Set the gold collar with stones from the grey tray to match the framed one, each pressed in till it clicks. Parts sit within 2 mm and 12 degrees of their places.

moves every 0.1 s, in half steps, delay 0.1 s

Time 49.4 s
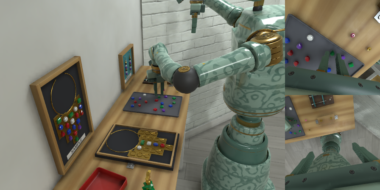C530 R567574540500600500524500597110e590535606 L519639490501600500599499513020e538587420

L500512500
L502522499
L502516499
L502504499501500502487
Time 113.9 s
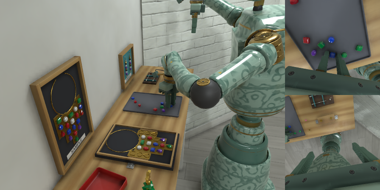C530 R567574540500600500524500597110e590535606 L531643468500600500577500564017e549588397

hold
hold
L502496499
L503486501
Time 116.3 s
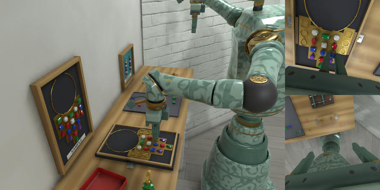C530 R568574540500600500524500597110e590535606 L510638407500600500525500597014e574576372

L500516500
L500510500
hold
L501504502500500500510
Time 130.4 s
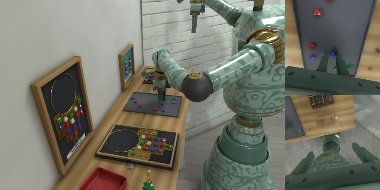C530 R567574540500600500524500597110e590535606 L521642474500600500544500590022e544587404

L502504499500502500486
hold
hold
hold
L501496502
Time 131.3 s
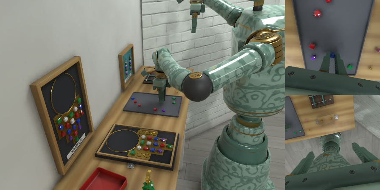C530 R567574540500600500524500597110e590535606 L521637472500600500545500589014e544585403

L479466430
L470472401500502500500
L466484387
L468496386497502499500
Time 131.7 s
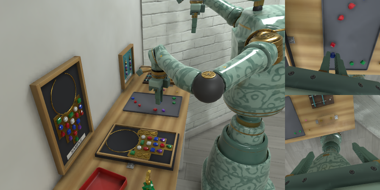C530 R567574539500600500524500597110e590535606 L514632450500600501546499589014e552580390

L466498387497504499500
L466500387
L466500387
L469500387498502501500
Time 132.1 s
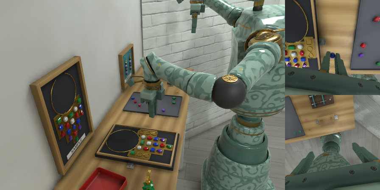C530 R567574540500600500524500597110e590535606 L506632425500600501547499588014e562579380

L467498388
L466500391500502500500
L470504396500502500500
L472508404498502501500
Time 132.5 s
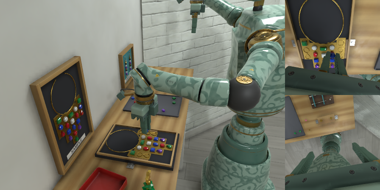C530 R567574540500600500524500597110e590535606 L500632404501600501549499587014e567577376

L477512422
L481514441498502501500
L487514461
L493514478
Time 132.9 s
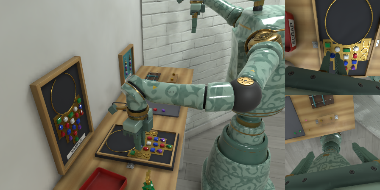C530 R567574540500600500524500597110e590535606 L495635390500600501550499587014e567578376

L498510489
hold
hold
hold
L501508502
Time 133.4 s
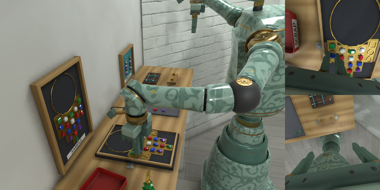C530 R567574540500600500524500597110e590535606 L495637388500600500550500587014e567579377

L501516502
L502514499
L500510500
hold
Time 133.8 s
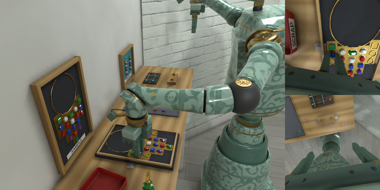C530 R568574540500600500524500597110e590535606 L495639388500600500550500587014e567580377

L501504502500500500510
L501504502500500500504
L500500500
L500490500
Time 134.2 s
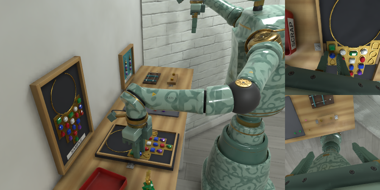C530 R568574540500600500524500597110e590535606 L495640388500600500550500587018e567580377

L500482500
L500484500
hold
hold
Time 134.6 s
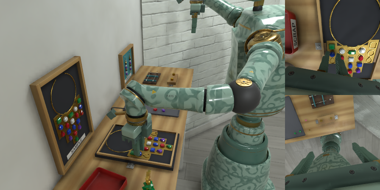C530 R568574540500600500524500597110e590535606 L495637388500600500550500587018e567579377

L502500499500500500482
hold
hold
hold
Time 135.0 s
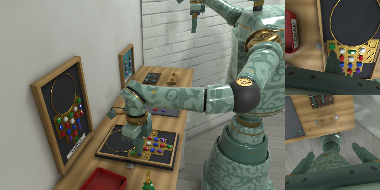C530 R567574540500600500524500597110e590535606 L495637388500600500550500587000e567579376

L500502500
L500510500
L501520502
L503524501
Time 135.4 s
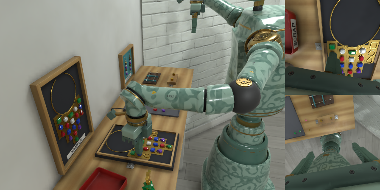C530 R568574540500600500524500597110e590535606 L495638388499600500549500587000e567579377

L503530501
hold
L501530502
hold
hold
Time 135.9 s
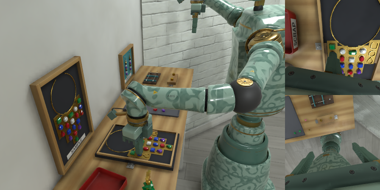C530 R568574540500600500524500597110e590535606 L495638388499600500549501587000e567580377

L501506502
L502484503501502497500
L499474517502508499500
L499470539500514500521
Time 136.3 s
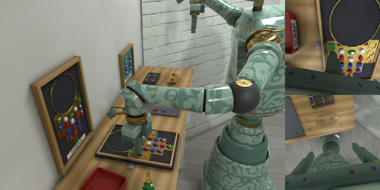C530 R567574539501600500524500597110e590535606 L495636390500600500552500586000e567579377

L496478576500528500500
L492486607502540499500
L491492620502544499500
L492496621500544500500
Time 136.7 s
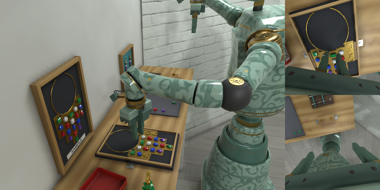C530 R567574540500600500524500597110e590535606 L493632414500600500575500566021e560580382

L494500620500544500500
L494500620502546499500
L492500619502546499500
L492502619500544500500
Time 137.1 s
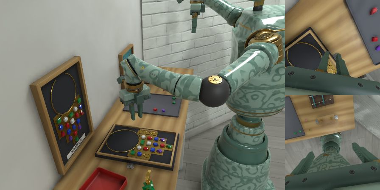C530 R567574539500600500524500597110e590535606 L492632440501600500593499536021e550583394

L494500620501544502500
L492500619503544501500
L493506611502542499500
L495514600500538500500
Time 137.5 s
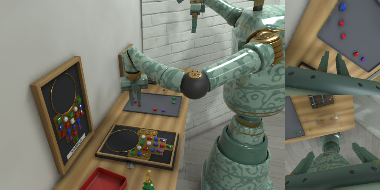C530 R567574540500600500524500597110e590535606 L490633466501600500600499503021e541586412

L495520581501530502500
L498522563501524502500
L498524542501516502500
L499524524500508500500
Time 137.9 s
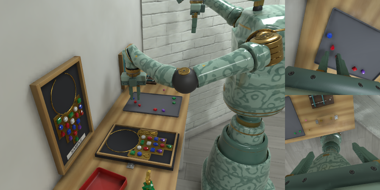C530 R567574540500600500524500597110e590535606 L489638478500600500599500487021e538589424

L500514512500504500500
hold
hold
hold
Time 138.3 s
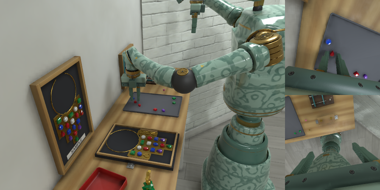C530 R567574540500600500524500597110e590535606 L489639479500600500599500486021e538590426

hold
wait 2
L501498497
hold
L502500499
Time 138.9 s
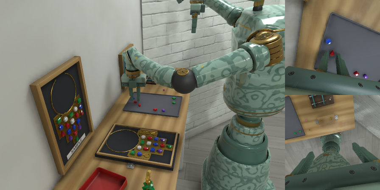C530 R567574540500600500524500597110e590535606 L489639479500600500599500486021e538590425

hold
hold
L500510500500494500500
L500520500500490500500
L500514500500492500500
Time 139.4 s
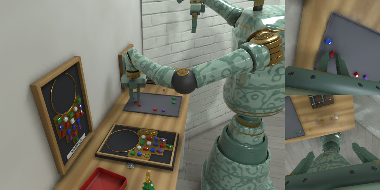C530 R567574540500600500524500597110e590535606 L489642479500600500600499491021e538592425

L501504502500498500486
hold
hold
hold
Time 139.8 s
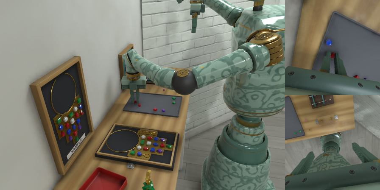C530 R567574540500600500524500597110e590535606 L489642479500600500600500491013e538592426

L500496500
L500484500
L501472497501498502500
L504466481500492500500
L508464460500482500500
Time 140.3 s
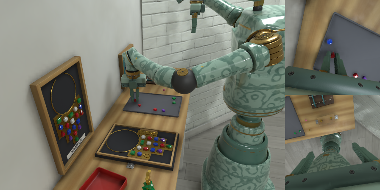C530 R567574540500600500524500597110e590535606 L489638479500600500600500492013e538589423

L511466424500468500500
L514474392500454500500
L517486378501448497500
L519494377501446497500
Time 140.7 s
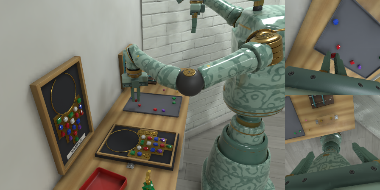C530 R567574540500600500524500597110e590535606 L491632460499600500598501520013e543585405

L519498377499446498500
L517498378498448501500
L518500375498448501500
L519498377499446498500
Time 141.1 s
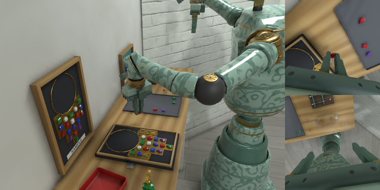C530 R567574540500600500524500597110e590535606 L496632429500600500579500562013e555581387

L518498379499446498500
L516500381498448501500
L515502386498452501500
L516506398500458500500
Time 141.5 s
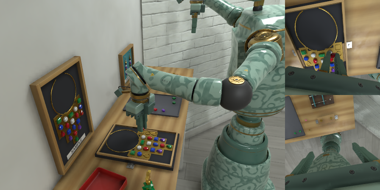C530 R567574540500600500524500597110e590535606 L499632406500600500552500585013e567578376

L515512415500464500500
L510514434498472501500
L505514456497480499500
L503514475500488500500
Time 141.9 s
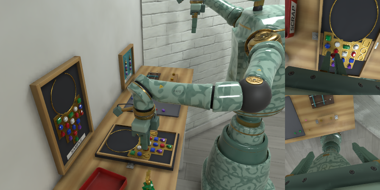C530 R568574539500600500524500597110e590535606 L501635388500600500528500596013e572576373

L502508489
hold
hold
hold
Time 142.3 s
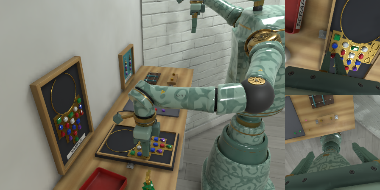C530 R567574540500600500524500597110e590535606 L501637386500600500526500597013e573577372

hold
hold
L501500502
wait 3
L500508500
L500516500
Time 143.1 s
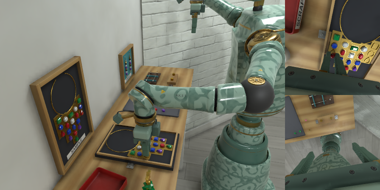C530 R567574540500600500524500597110e590535606 L501638387500600501526499597013e573577373

L502514499
L503510501
hold
L501506502499500498510
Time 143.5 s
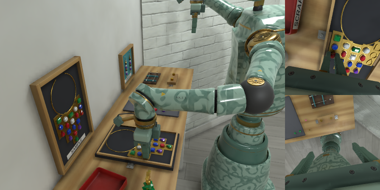C530 R568574540500600500524500597110e590535606 L501639386499600500526500597013e573577373

L501506502499500498506
hold
hold
L502500499
L502492499
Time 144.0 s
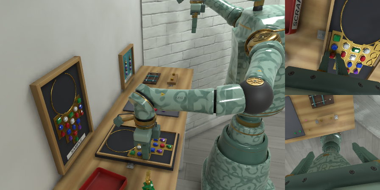C530 R567574540500600500524500597110e590535606 L501640387500600500526500597019e573577373

L500482500
L498484501
L498492501
L498498501
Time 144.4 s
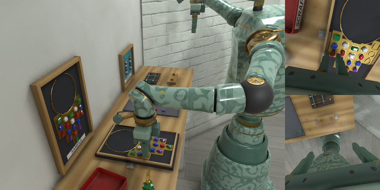C530 R568574540500600500524500597110e590535606 L501637387500600500526500597019e572577373

hold
L500500500500500500481
hold
hold
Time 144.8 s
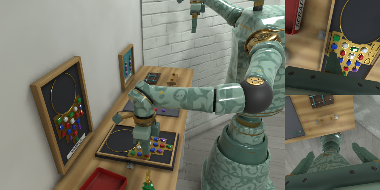C530 R567574540500600500524500597110e590535606 L501637387500600500526500597000e572577373

hold
hold
L501510502
L500520500
L503528501
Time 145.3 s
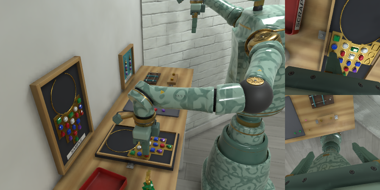C530 R568574540500600500524500597110e590535606 L501638387499600500526500597000e572577373

L502534499
hold
L500534500
hold
hold
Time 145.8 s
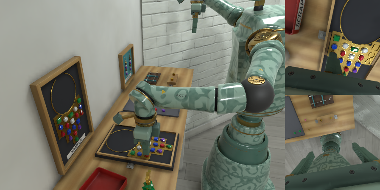C530 R568574540500600500524500597110e590535606 L501638387499600500526500597000e572577373

L500508500
L500488500
L500484500
L503486501
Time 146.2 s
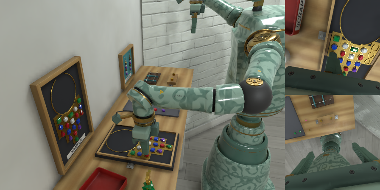C530 R567574539501600500524500597110e590535606 L501636387500600500526500597000e572577373

hold
hold
hold
hold
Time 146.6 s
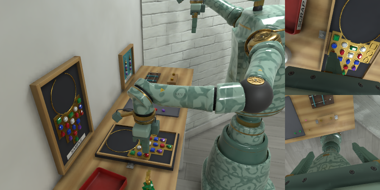C530 R567574539500600500524500597110e590535606 L501636387500600500526500597000e572577373

L495494503500500500540
L487492506
L486492504
L491494501
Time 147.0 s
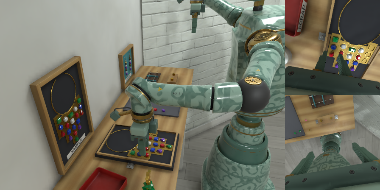C530 R567574540500600500524500597110e590535606 L498634387500600500526500597040e570577374

L496496500
hold
hold
hold
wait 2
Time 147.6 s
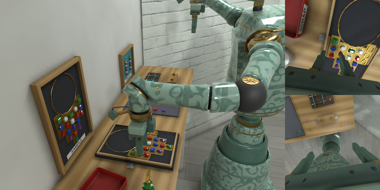C530 R567574540500600500524500597110e590535606 L498634387500600500526500597040e570577375

L502500499
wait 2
L511504498500518500477
L516510495500536500500
L516510495500536500500
L511506495502526499500
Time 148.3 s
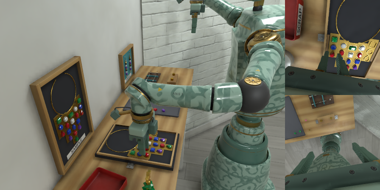C530 R567574540500600500524500597110e590535606 L500635387500600500542500591017e572577373

L506502498502514499500
hold
hold
hold
